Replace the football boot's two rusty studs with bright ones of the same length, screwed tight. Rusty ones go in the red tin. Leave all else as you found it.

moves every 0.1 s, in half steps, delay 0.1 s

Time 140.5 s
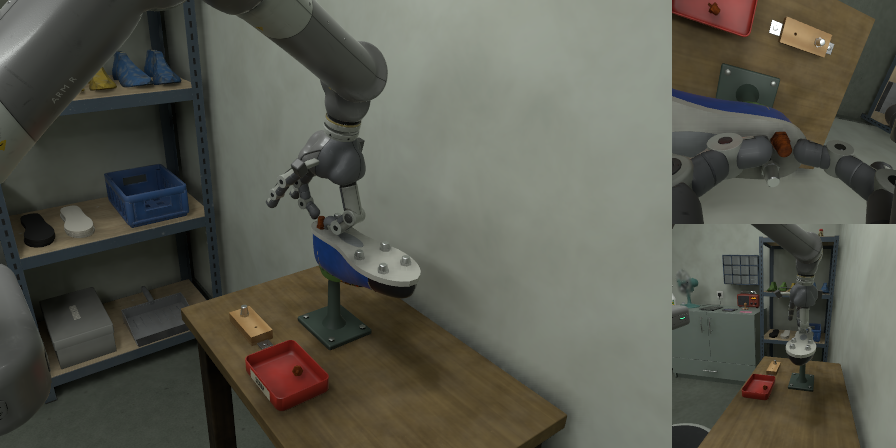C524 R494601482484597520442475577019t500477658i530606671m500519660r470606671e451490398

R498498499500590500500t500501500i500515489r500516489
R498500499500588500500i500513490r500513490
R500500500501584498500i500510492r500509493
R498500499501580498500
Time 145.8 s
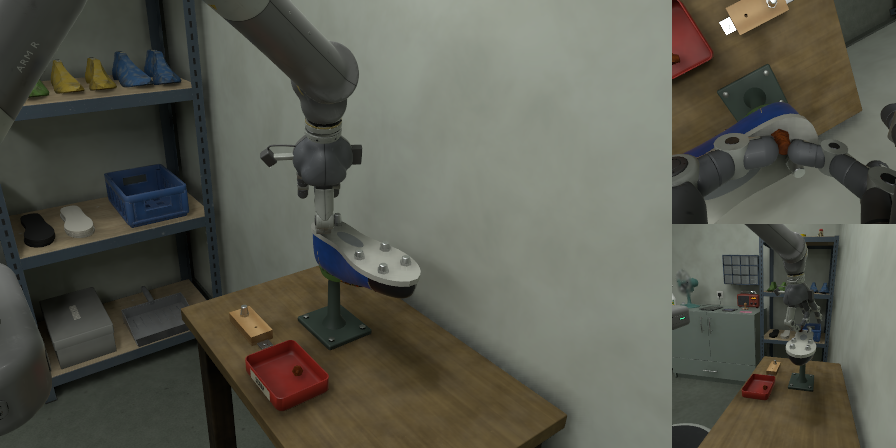C524 R494601483496597525484475596007t500483658i530595676m500513660r470595676e441483400

R498502499501408502500e563544483
R498502499501406502500e567554484
R498502501501404502500e573564483
R498502501502402501500e577576485
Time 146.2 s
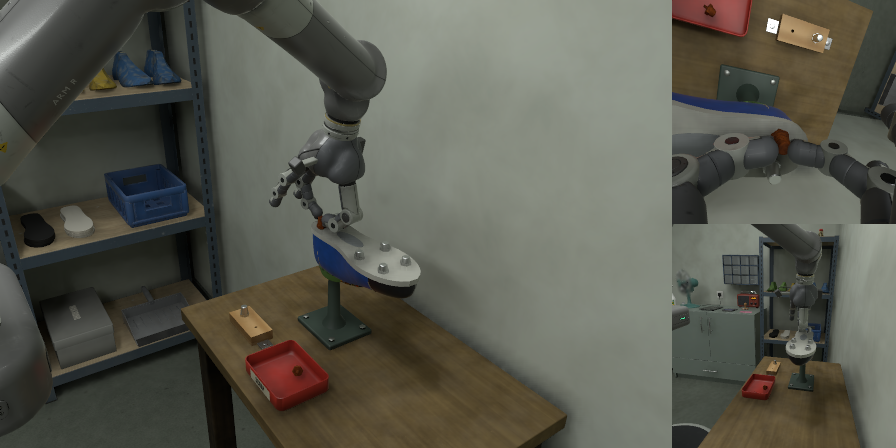C524 R494601483480597516426475562007t500483659i530595676m500513660r470595676e454492397

R498502501502400501500e573584492
R498502499501416502500e556576501
R498502499501456502500
hold
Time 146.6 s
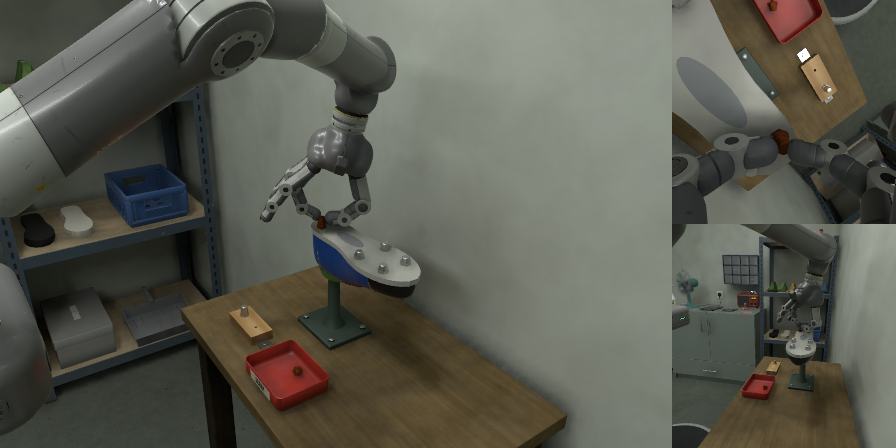C524 R494601482474597501403474502007t500483659i530595676m500513660r470595676e469509396

hold
Rt500516489m500477485
Rt500507496m500489495
Rt500499500m500500501
R498502499498510501500t500498500m500502500
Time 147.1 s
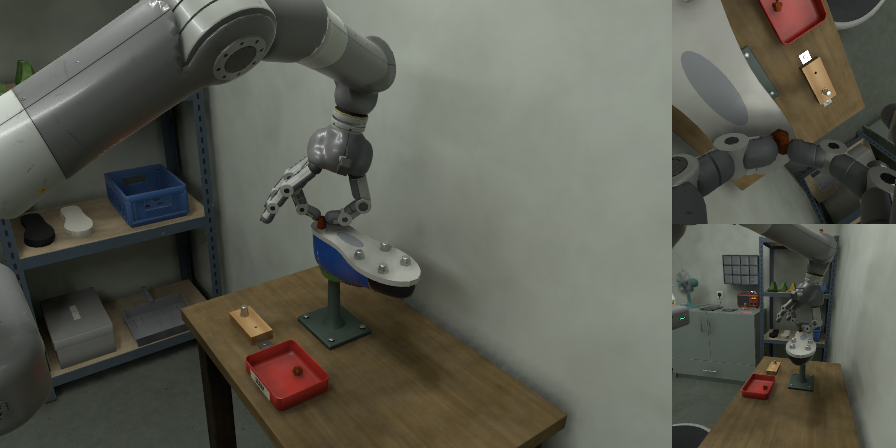C524 R494601482474597501403474501008t500482659i530595676m500513660r470595676e469509396

R499502498498546501500t500497500m500503500e480468496
R499504498498582499500t500496500m500505500e451432498
R497502497497594495500t500496499i500512494m500506500r500512494e425416514
R498502499494594490500t500498499i500517491r500519489e410418532
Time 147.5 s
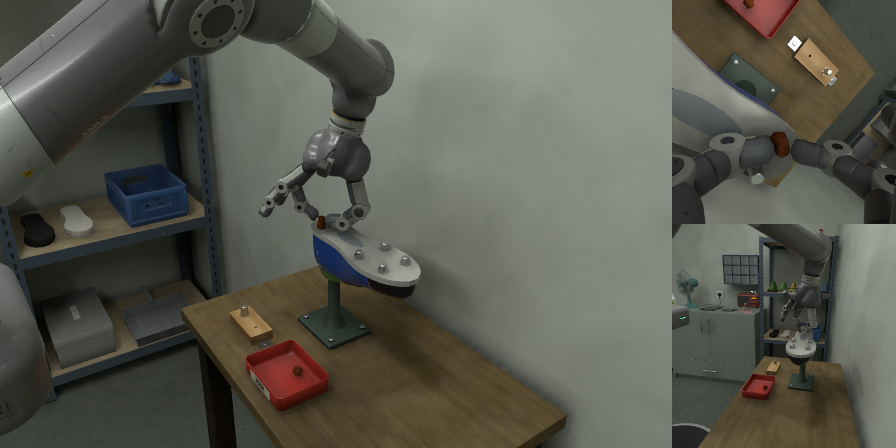C524 R493601482477597509412475540015t500479659i530595676m500517660r470595676e464502396

R502500501491592487500i500517490m500502500r500519488
R502500499489588488500i500516489r500516489e437456530
R501502498488586492500i500513490r500511492
R499504502487586494500i500510492r500508494
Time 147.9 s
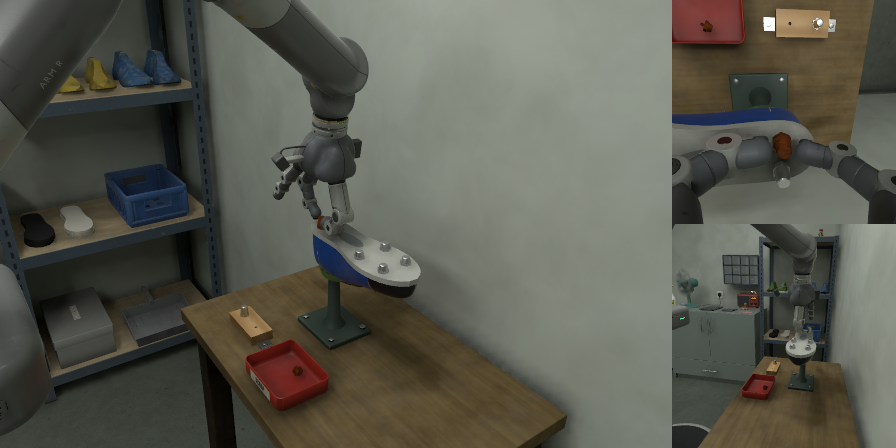C524 R494602482493599513457485589019t500477658i530617663m500520660r470619662e448488402

R499504502485588496500t500501500
R500504500484592499500r500502498
R499502502485592502500
R499502502489560503500r500502498
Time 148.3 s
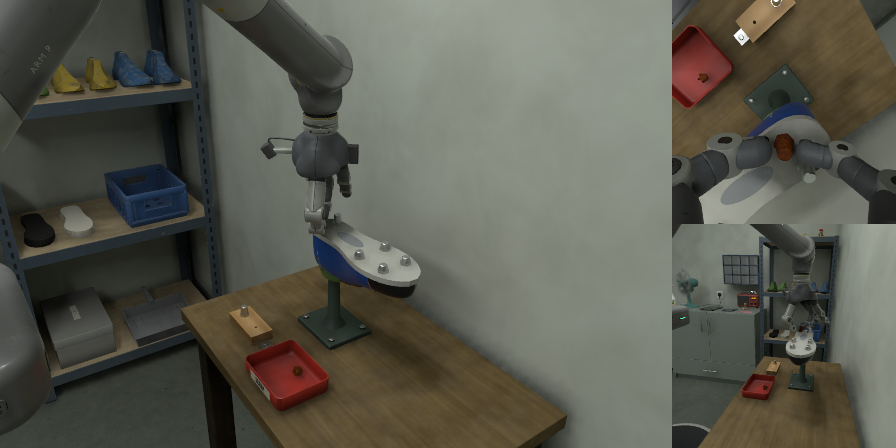C524 R494603482500600503524497597019t500478658i530624658m500520660r470623659e440486411

R500500500496520501500
hold
hold
R500502500500500500500t500503500m500497500r500502498
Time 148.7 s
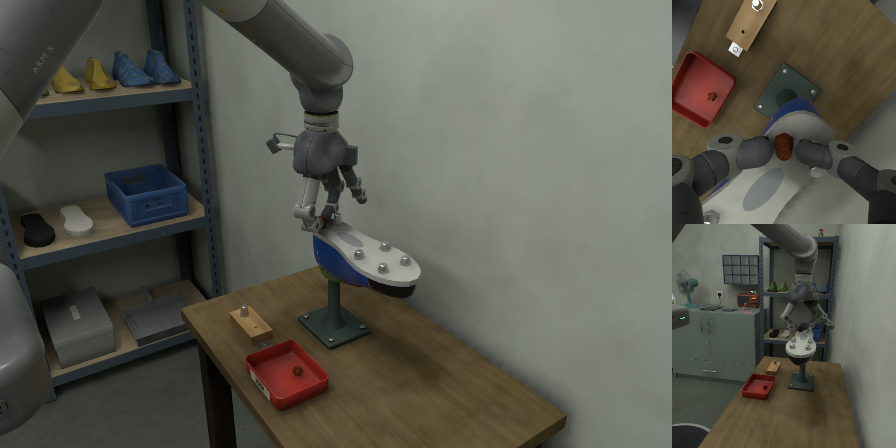C524 R494603483500600500541500591018t500478658i530624658m500520660r470623659e438487415

R500502500t500505500m500495500
hold
Rt500504500m500495500
Rt500501499m500495498
Rt500508495i500495504m500485491r500499500
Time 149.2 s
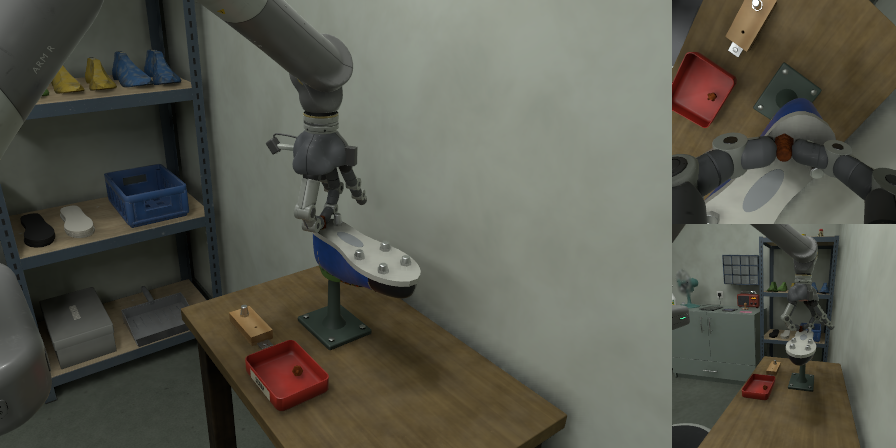C524 R494603483500600500541500591010t500482658i530624658m500516660r470622660e438487415

Rt500514491i500493506m500476484r500496503
R498500499500494500500t500516489i500492506m500473481r500493505
R498498499500456500500t500517489i500492506m500472481r500494504
R498498499500414500500i500492506r500497502
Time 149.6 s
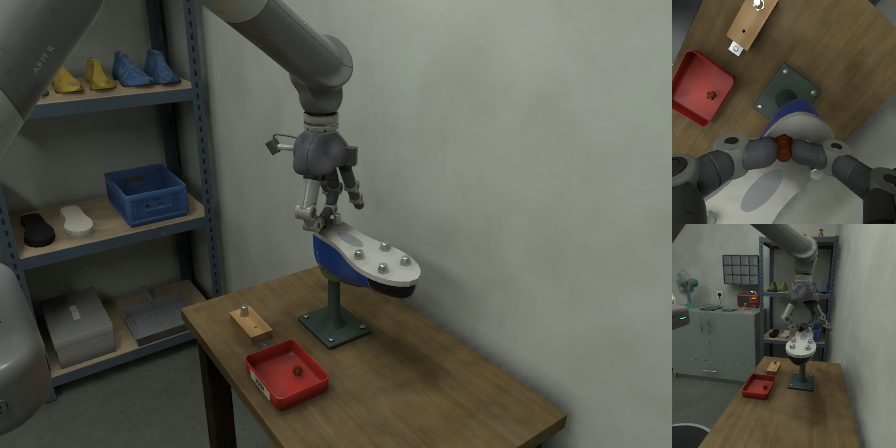C524 R494603483500600500535500594009t500483657i530616664m500515660r470611668e438488415

R498498499500396500500i500492505r500499500
R498498499500394500500t500517489i500492505
R498498499500394500500i500492505
R498496499500402500500i500492505r500504497
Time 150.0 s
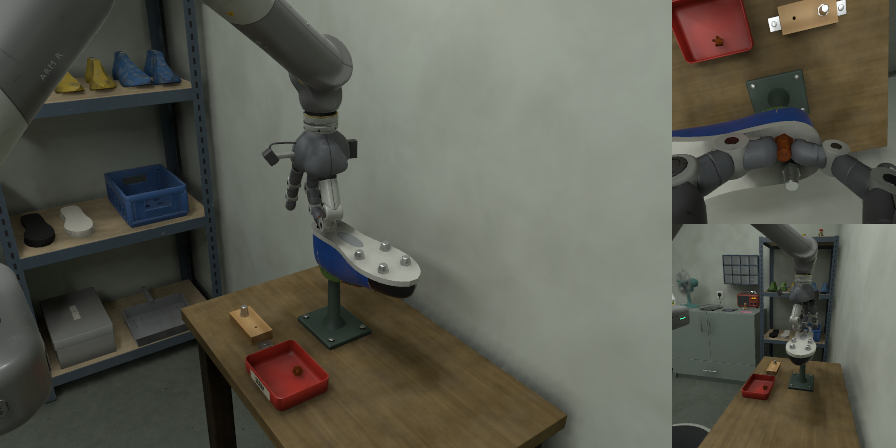C524 R494603483500600500459500591009t500483658i530607670m500515660r470603673e442488411

R498494499500440500500i500492504
R498490499500480500500
R500488500i500496502
R500484500i500496501
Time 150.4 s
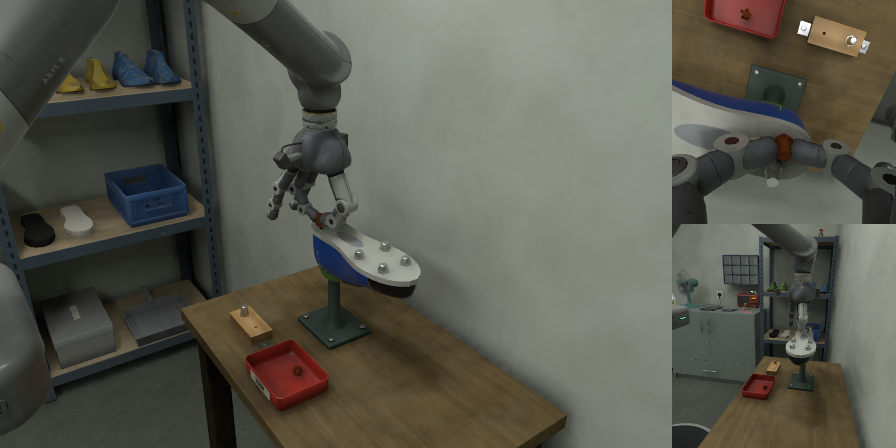C524 R493601483500600500429500570009t500483658i530598675m500515660r470602674e444488409

R500480500
R500476500
R500484500
hold
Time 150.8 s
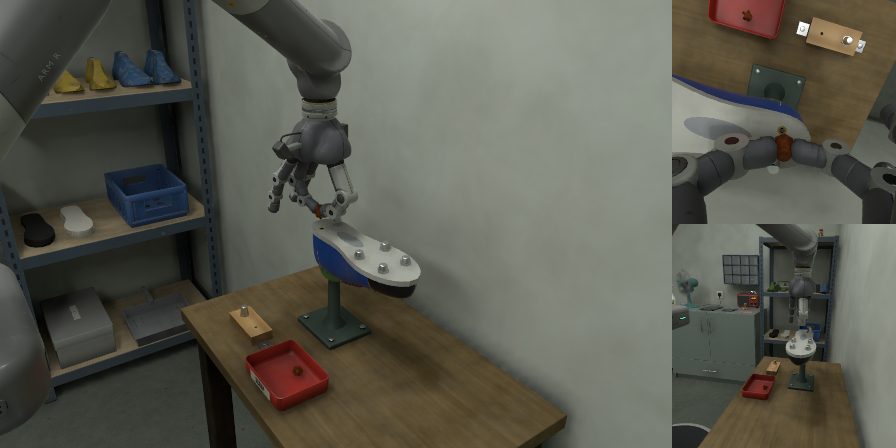C524 R493597483500600500429500570009t500483658i530594676m500515660r470602674e443487408

hold
hold
hold
R492500485502500501500
R484502468503500503500
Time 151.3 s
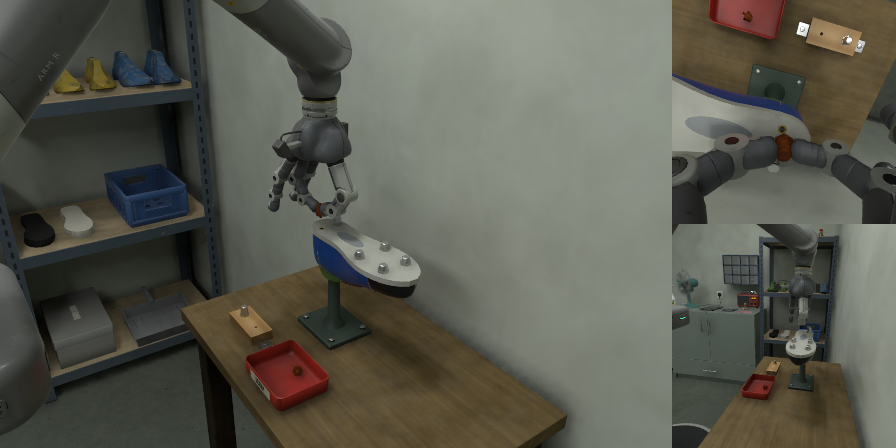C524 R493597483500600500429500570009t500483658i530594676m500515660r470602674e443487408

R474514451505500504500
R469530441507498504500
R463546431509492505500
R460558422509484505500
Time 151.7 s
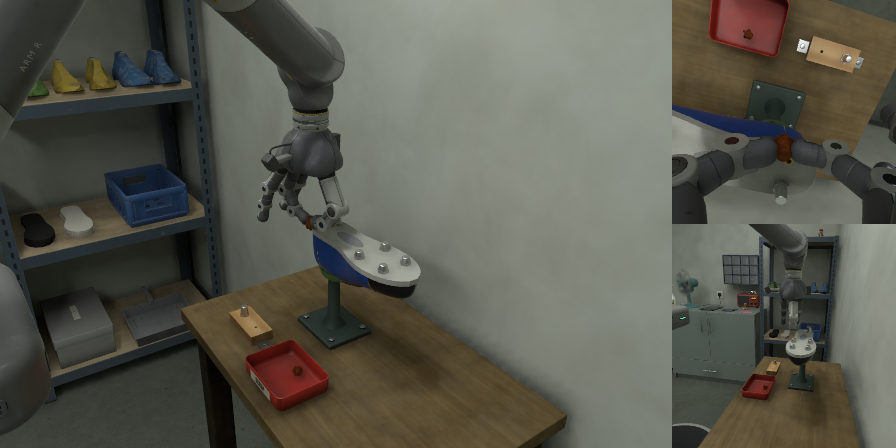C524 R488600473498600504428496570009t500483658i530594676m500515660r470602674e440482400

R460568420512480503500
R464574423512480503500
R468576429512480503500
R474578438510480503500
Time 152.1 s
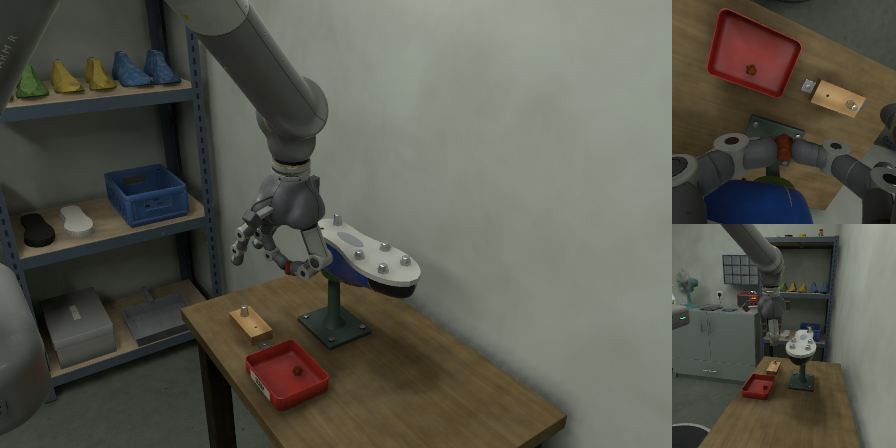C524 R480615456494599511420489559009t500483658i530594676m500515660r470602674e440479390

R480574453508482502500
R485568465508484502500
R491558479506488500500
R497548489502492499500
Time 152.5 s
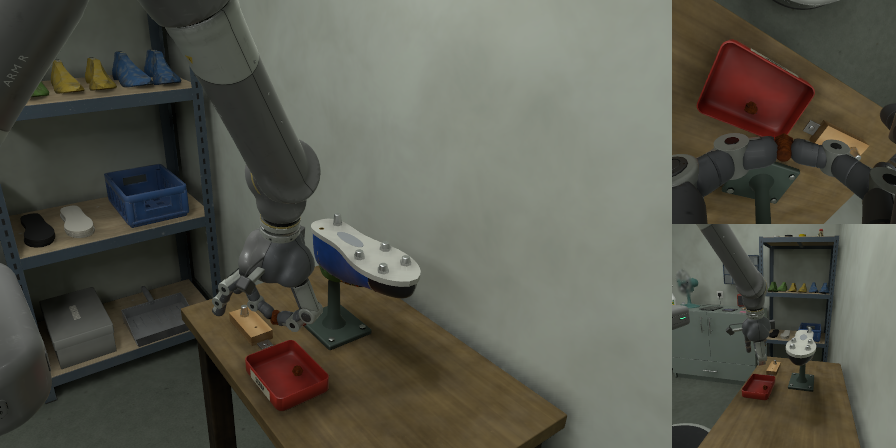C524 R475631445491598517413484546009t500483658i530594676m500515660r470602674e449484384

R499528496500496500500
hold
hold
hold
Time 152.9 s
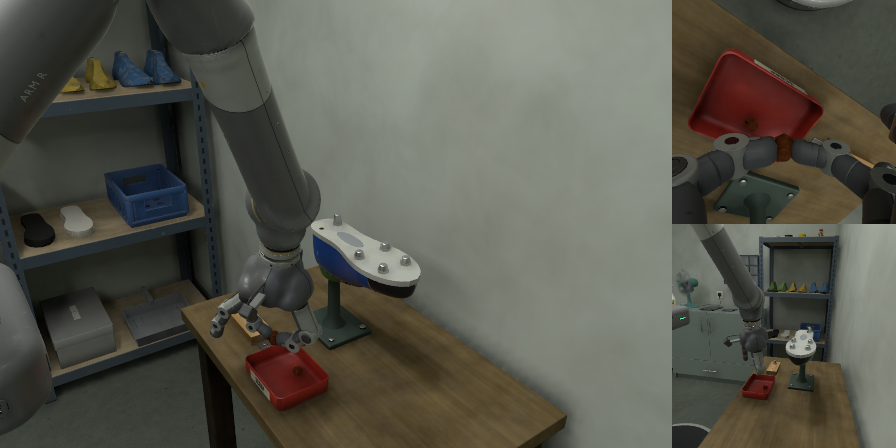C524 R475638444490598518411483542009t500483658i530594676m500515660r470602674e454488384

R498518501m500471479
R496536499
R497546497
R499546498
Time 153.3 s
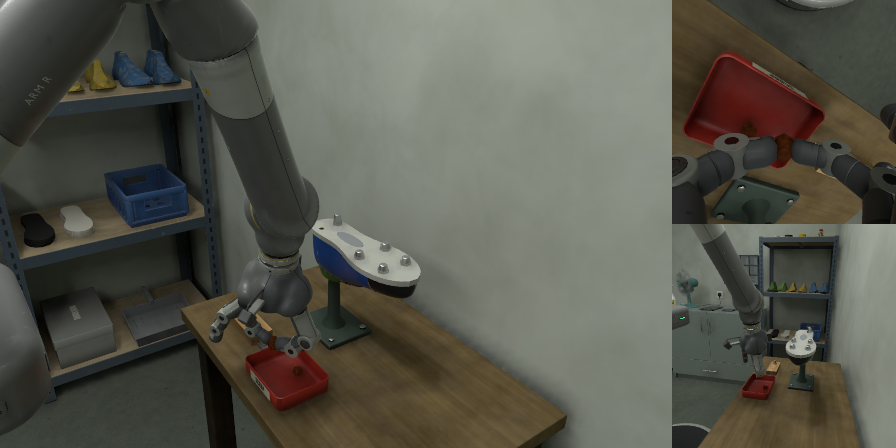C524 R474643444490598518411483542009t500483658i530594676m500515660r470602674e458492386

R498540499
R500532500
R500522500
R500516500
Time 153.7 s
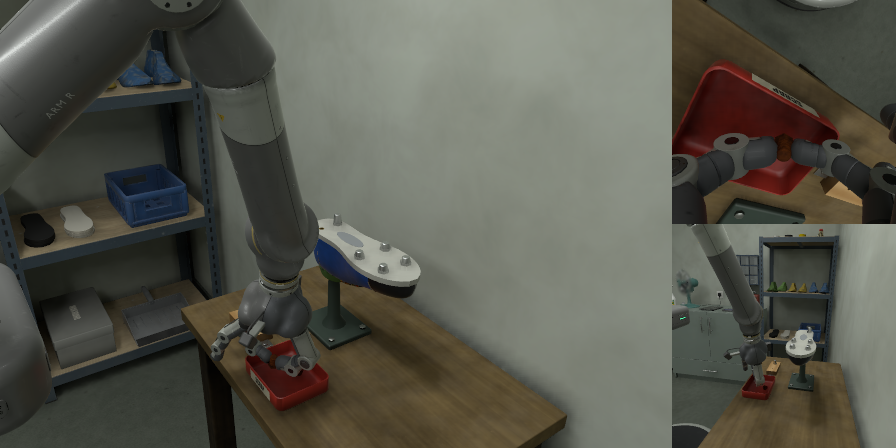C524 R474651443490598518411483542009t500483658i530594676m500515660r470602674e461496389

hold
hold
hold
hold
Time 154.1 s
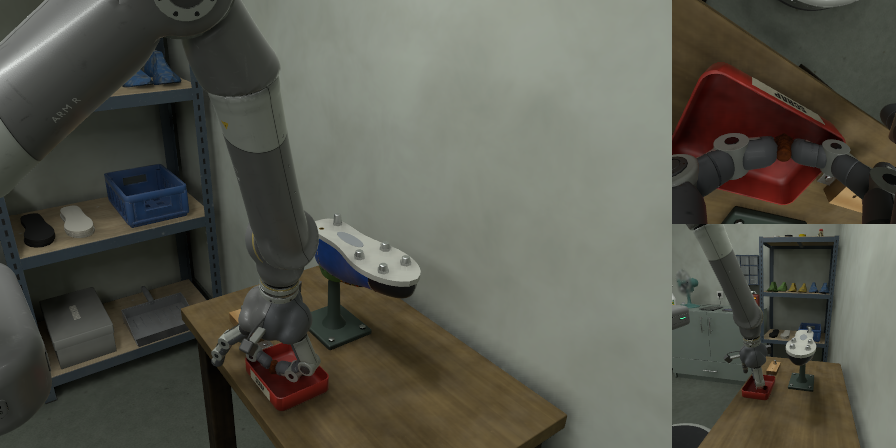C524 R474653444490598518411483542009t500483658i530594676m500515660r470602674e462498390

Rt500509495m500484491r500503498
R500500500500502500500t500499500m500499500r500501500
Rt500498500m500501500
Rt500497500m500503500r500501499
Rt500496500m500504500
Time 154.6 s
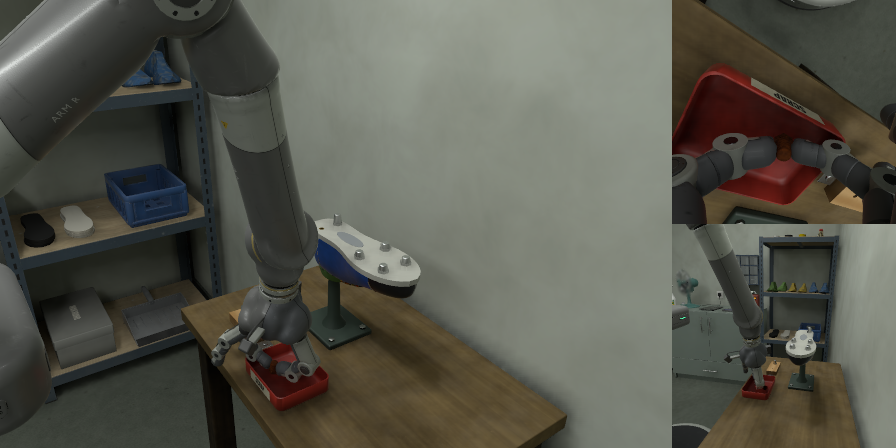C524 R474653444490598518411483543012t500481658i530594676m500516661r470602674e462497390

R500496500t500494500i500509496m500506499r500507496
R500480500i500519490r500515490
R498466501500506500500t500497500i500517490m500503500r500517488
R491470518495528503500t500499500i500518488r500513490
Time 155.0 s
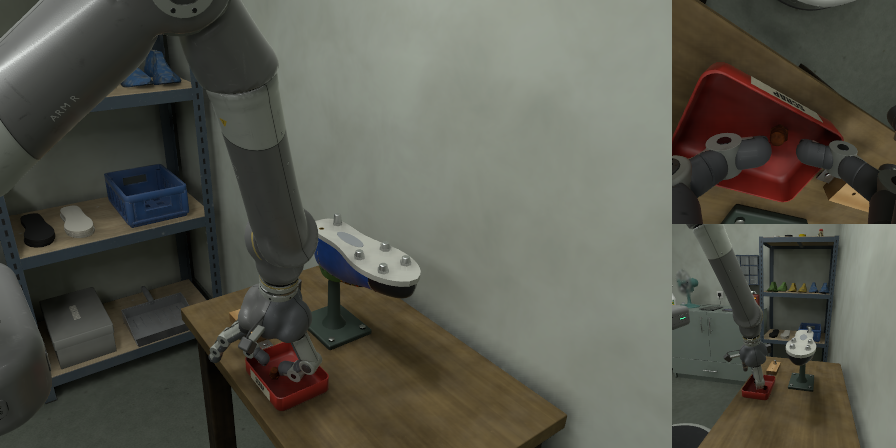C524 R474650444490598518412483544022t500476658i530607670m500522660r470611668e459495389

R481482538491550508500i500514490r500508493
R473488559488562507500r500505495
R469488564486564506500i500505496
R468486568486562504500r500505496
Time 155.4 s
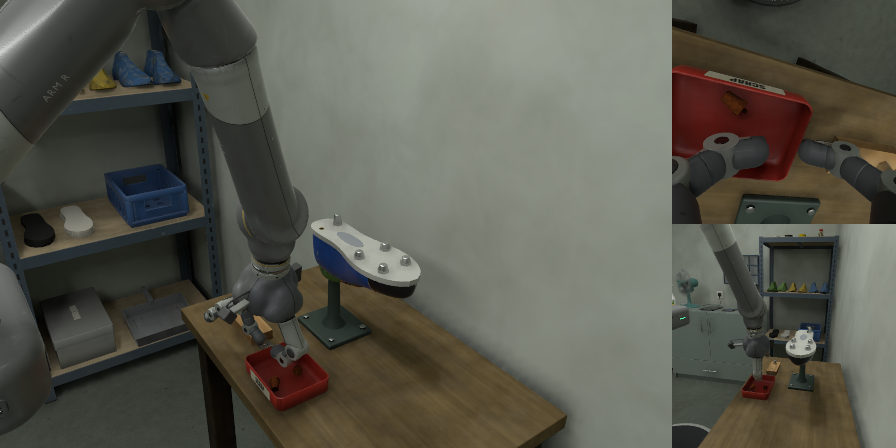C524 R470647451492598515431483571024t500475658i530622659m500522660r470619662e453491399

R469486566489562503500
R471484567489562501500
R471486567487562501500r500504496
R470488570487562501500
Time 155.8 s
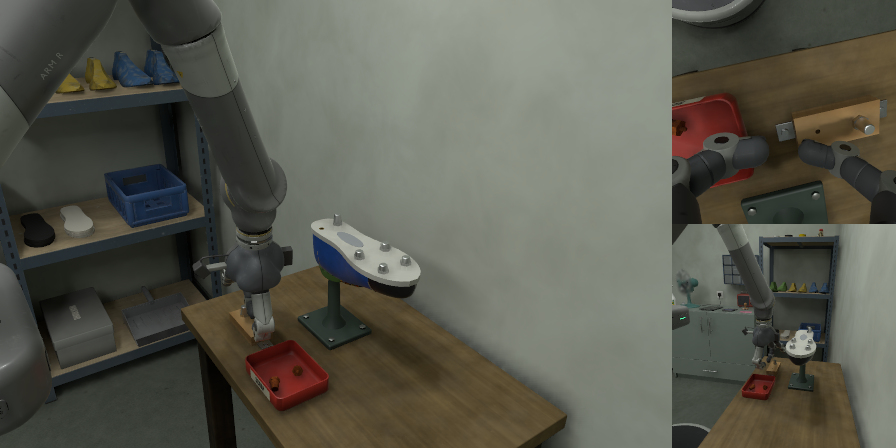C524 R463643467496600509479491597024t500475658i530625657m500522660r470622659e436490421

R470488568490564499500r500503497
R474488563490564497500r500505496
R479492550492558498500
R488500536495546496500r500502498
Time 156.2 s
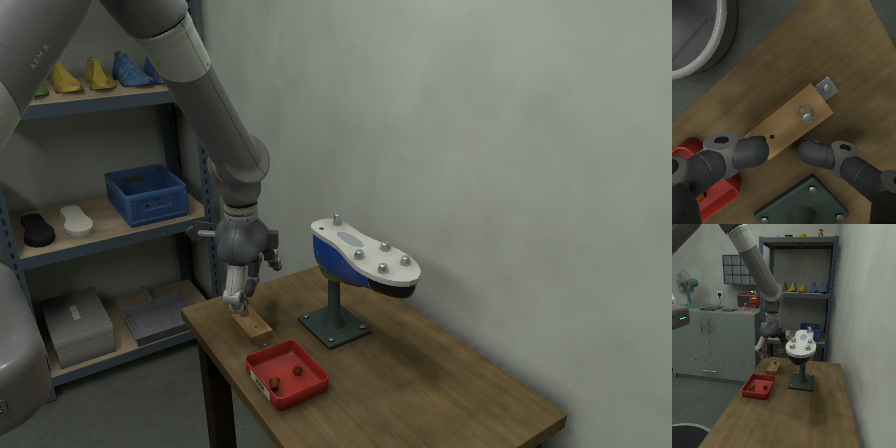C524 R457641480498600502522498598024t500475658i530625657m500522660r470622659e425491431

R495504519497530497500
R498500508
hold
R501500498
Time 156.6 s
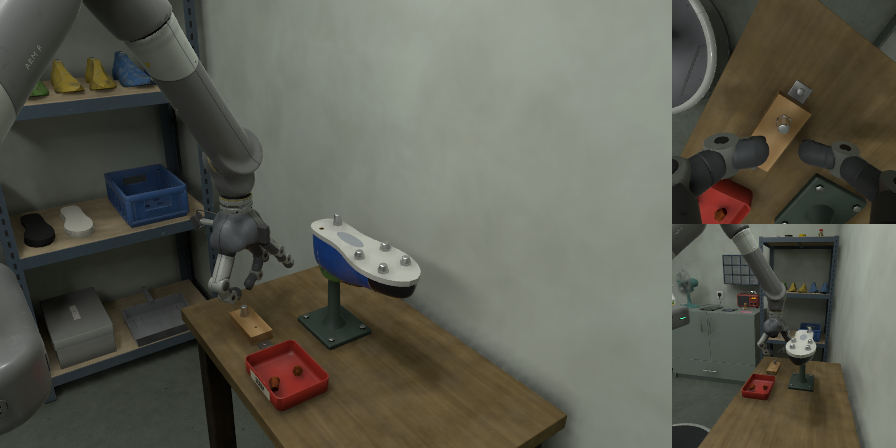C524 R455641486500600500544500590024t500475658i530625657m500522660r470625657e419493437

hold
R500512500e498508508
R500528500e504518516
R500540500502502501500e512524518
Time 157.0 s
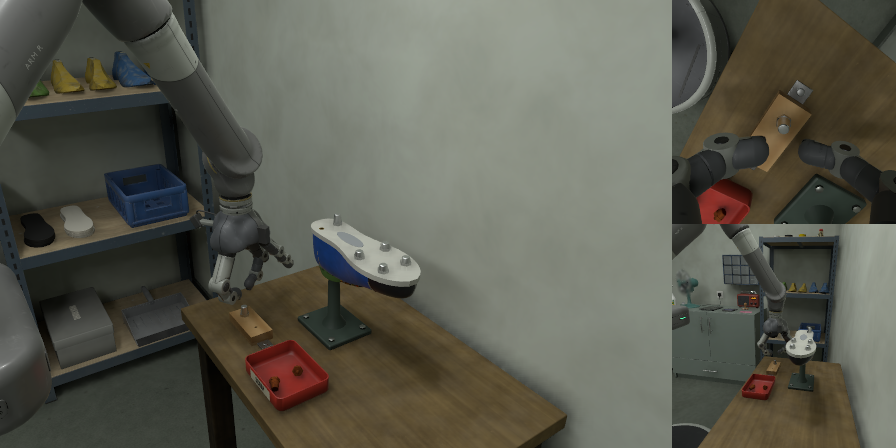C524 R455641486500600500544500590024t500475658i530625657m500522660r470625657e419494437

R500544500
R501538498500500500500
R500524500
R500512500
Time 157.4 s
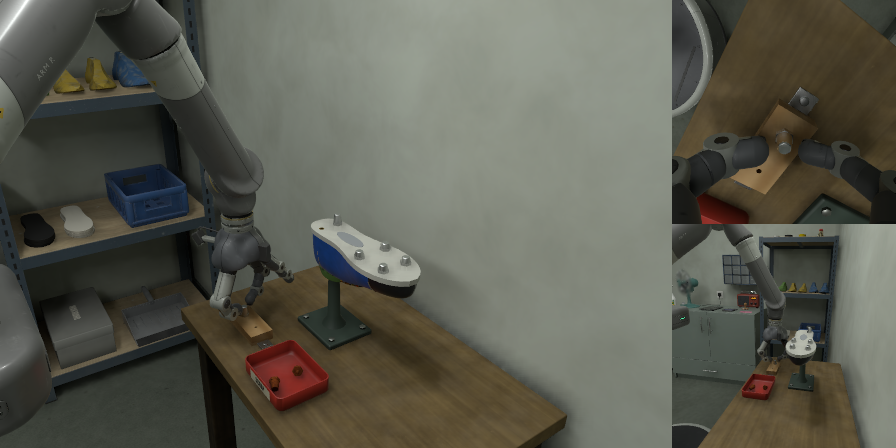C524 R455651485500600500545500589024t500475658i530625657m500522660r470625657e422500442

R500506500
hold
hold
hold
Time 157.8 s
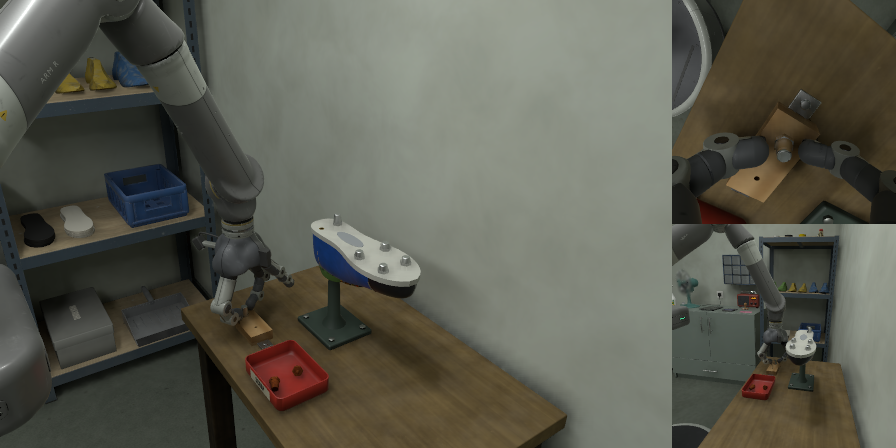C524 R455652486500600500545500590024t500475658i530625657m500522660r470625657e422501442

Rt500505500m500495500
hold
Rm500495500
Rt500503500m500495500
Rt500503500m500495500
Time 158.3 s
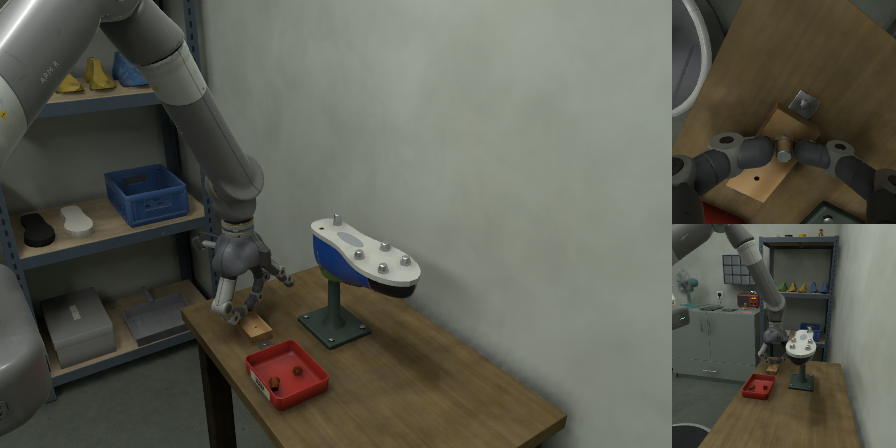C524 R455652486500600500545500590015t500479658i530625657m500518660r470625657e422501442

Rt500503500m500495500
Rt500502498m500495497
Rt500508494i500496503m500485490r500494505
R500500500t500514491i500493506m500476483r500493506
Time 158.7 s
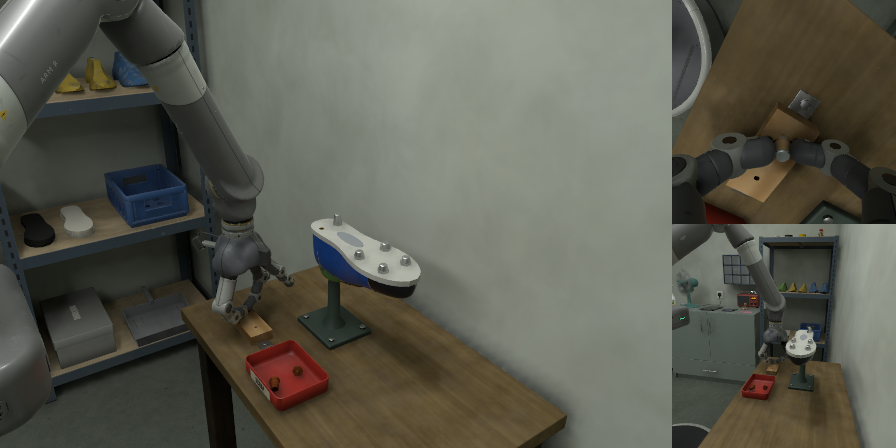C524 R455652486500600500545500590010t500481658i530624657m500514660r470624657e422501442

R500498500t500516490i500493506m500473481r500492506
R500486500t500518490i500492506m500471481r500492506
R500472500500496500500i500492506r500492506
R502458499500478500500i500492506m500471480r500492505
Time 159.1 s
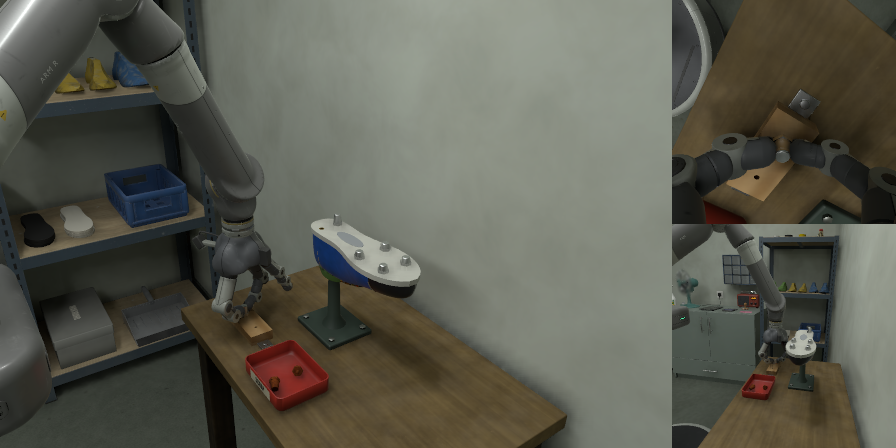C524 R455650486500600500544500590009t500482658i530615665m500514661r470614665e421499441

R505444497500460500500i500492505m500471479r500492505
R512430493500446500500i500492505r500492505
R519420491500436500500r500492505
R530412488499426502500i500494503r500492505
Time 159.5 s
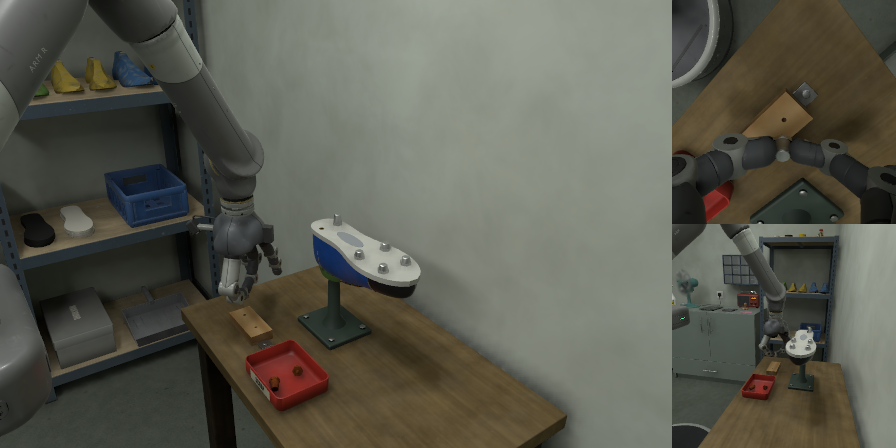C524 R456639485500600500519500598009t500482658i530606671m500514661r470606671e422492434

R543408487499422502500
R553408490500422500500i500496502
R561412490500420500500i500495502r500499500
R567420492498420499500
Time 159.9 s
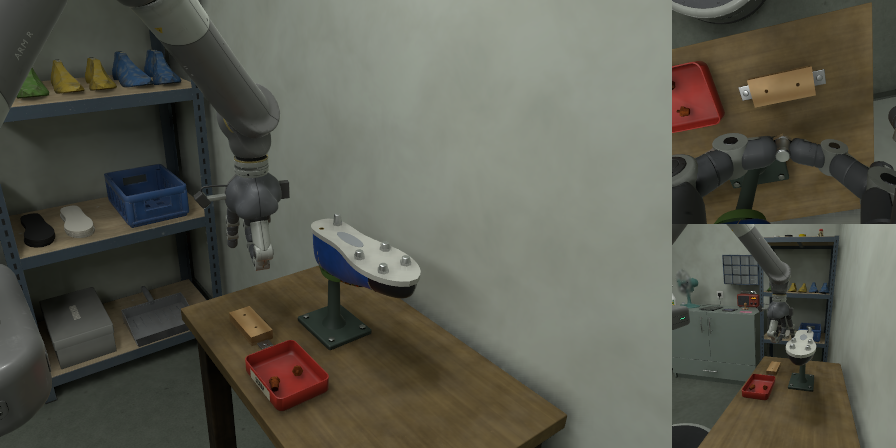C524 R467617482500600501454499589009t500482658i530600674m500514661r470598675e427483417

R572430496498422499500
R573440500499426502500i500498501r500498501
R570452501499430502500
R563466504500434500500
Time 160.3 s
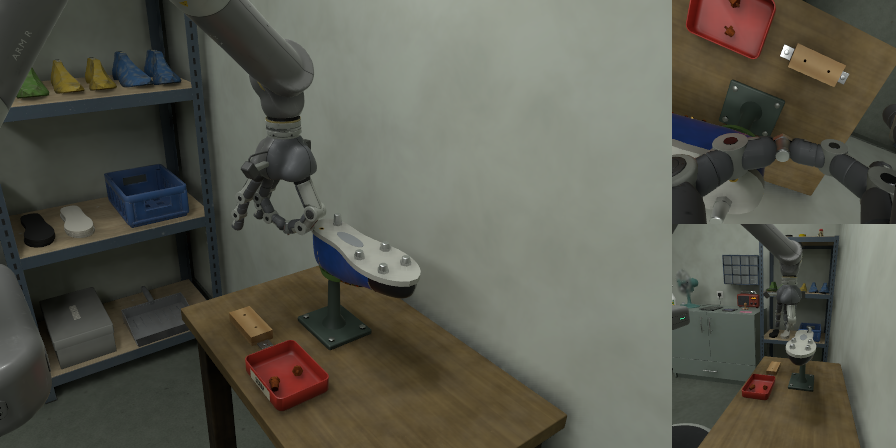C524 R480603481500600500416500554009t500482658i530596676m500514661r470597675e432482412

R555476505501438498500e527514499
R538492505500448500500e522514504
R522506502500460500500
R510510501501478498500
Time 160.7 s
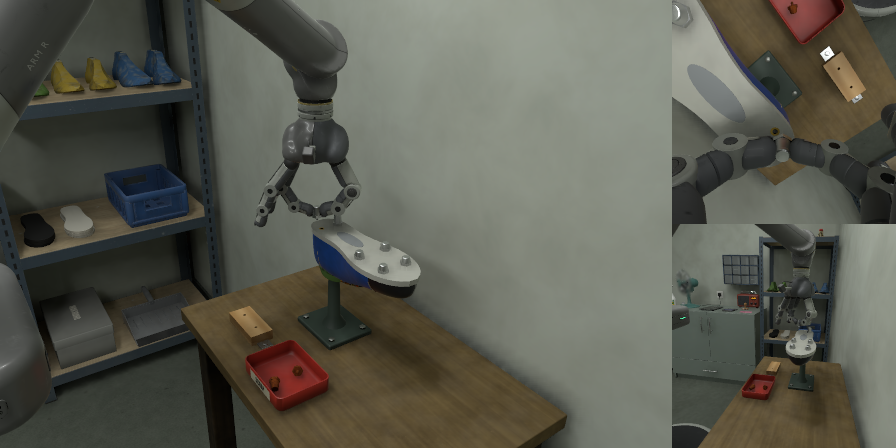C524 R493598482499600500400499507009t500482658i530595676m500514661r470596676e440486411

hold
hold
R500506500500500500500
R500512500
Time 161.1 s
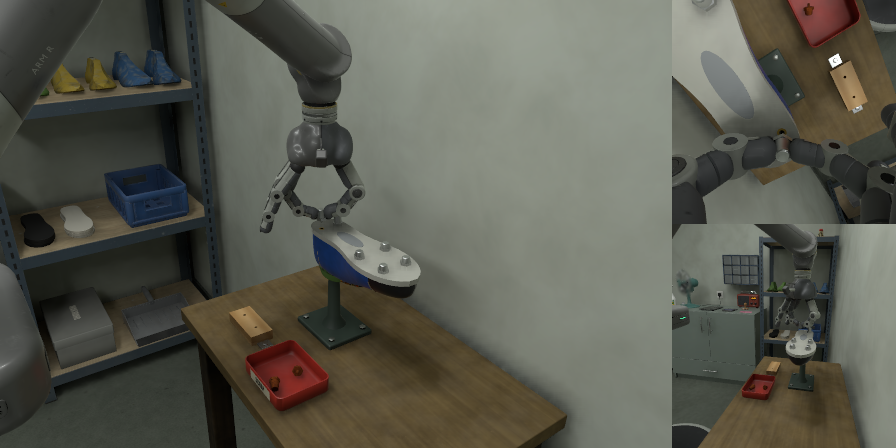C524 R493599482500600500400500500009t500482658i530595676m500514661r470596676e440486411

R500514500
R500512500
R500510500
R500508500
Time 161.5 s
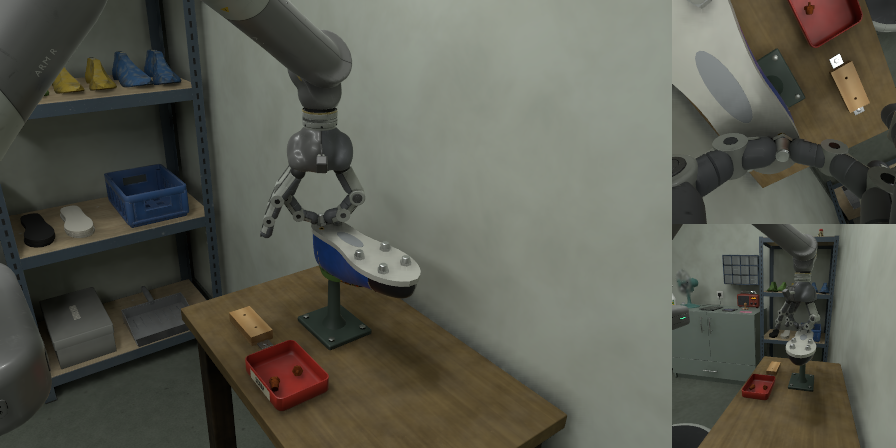C524 R493602482500600500400500500009t500482658i530595676m500514661r470596676e441488412

R500504500
R500502500500504500500
R500502500500520500500
R500502500500540500500
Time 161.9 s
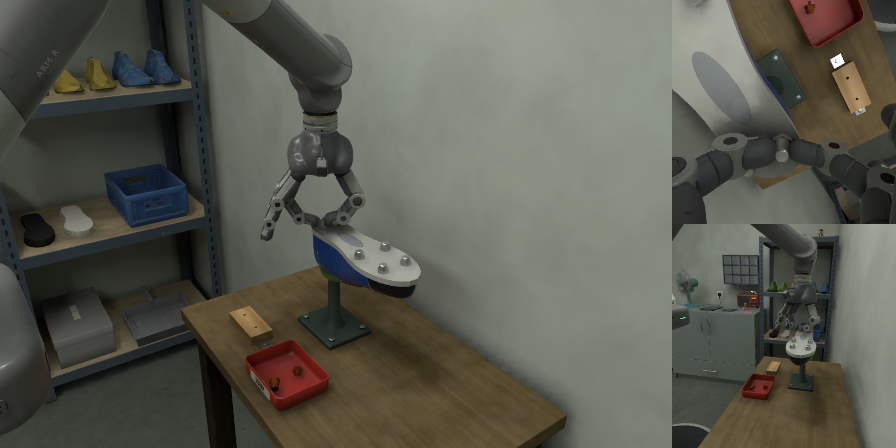C524 R494603482500600500400500502009t500482658i530595676m500514661r470596676e441488412

R500502500500564500500
R500502500500584500500
R500502500500594500500
R500502500500596500500
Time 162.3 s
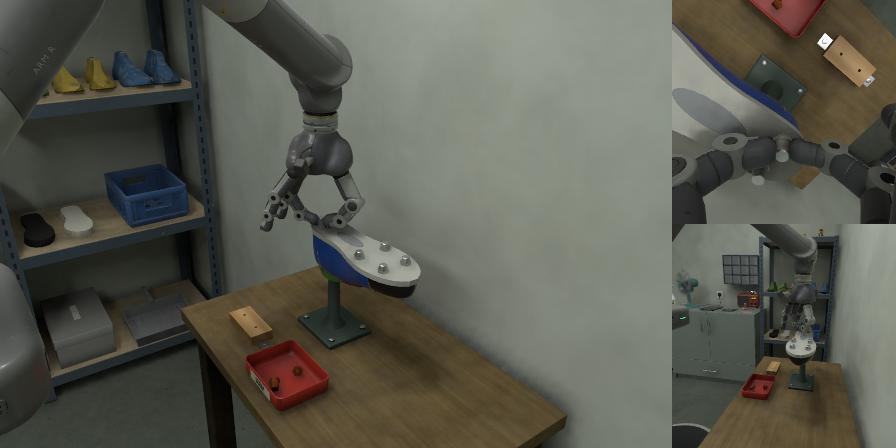C524 R494603483500600500411500545009t500482658i530595676m500514661r470596676e439487414

R500502500498596499500
R500502500498596499500
R500502500500594500500
R501502498500594500500
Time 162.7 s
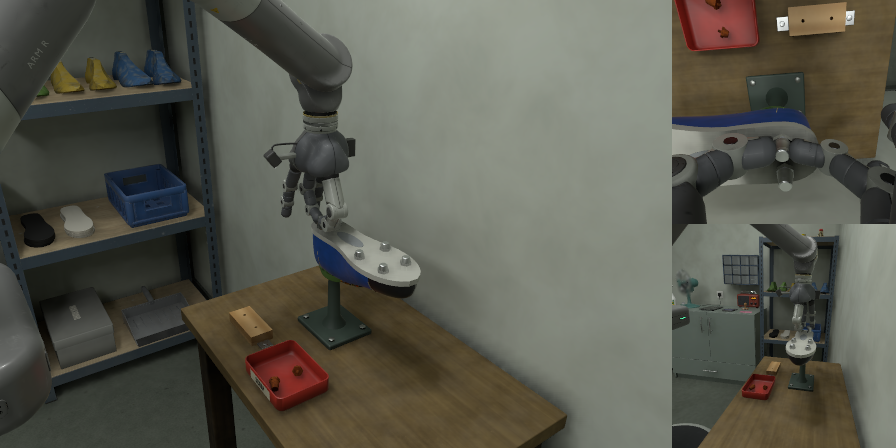C524 R494603483500600500473500596009t500482658i530595676m500514661r470596676e434487419

R501502498500594500500
R501502498498588499500
R499502498498554499500
R499502498500518500500
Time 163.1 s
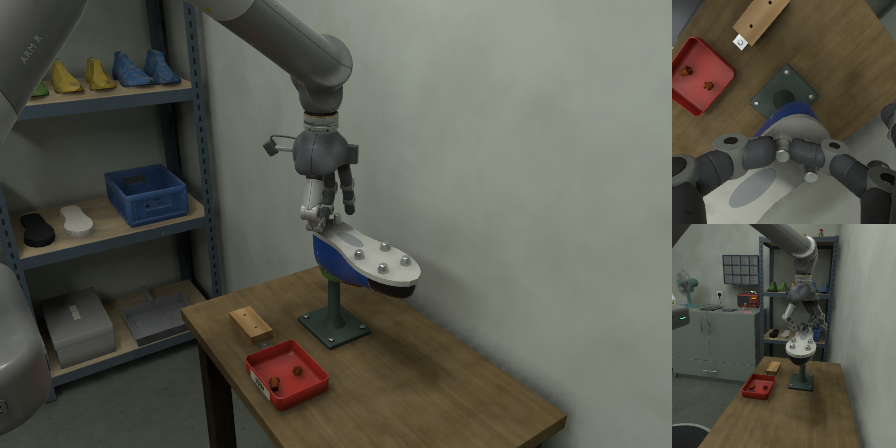C524 R494603483500600500538500592009t500482658i530595676m500514661r470596676e431487422

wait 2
Rt500509495m500483490
Rt500499500m500499500
Rt500498500m500501500
R499502498500492500500t500497500m500503500
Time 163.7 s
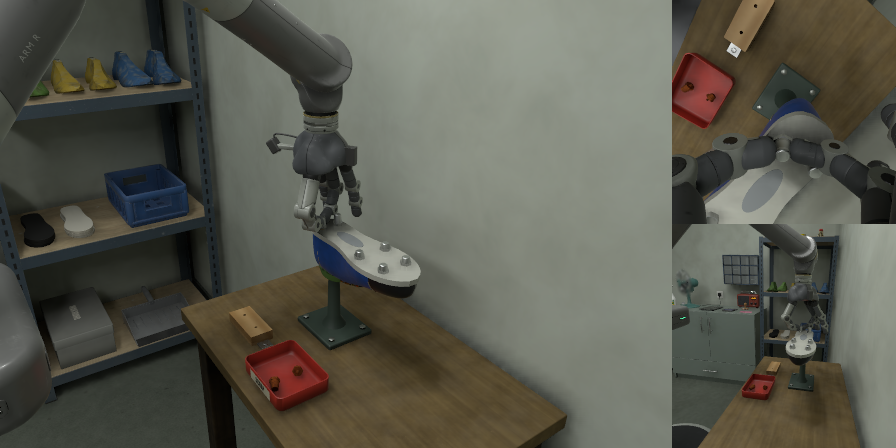C524 R494603483500600501542499591010t500481658i530595676m500514661r470596676e430487422

R499500498506456500500t500496500m500503500
R499498498513420498500t500496500i500508496m500505500r500508496
R501494498515408498500t500498500i500517491m500504499r500517490
R500492500515410500500i500519488m500502499r500517490e524496465
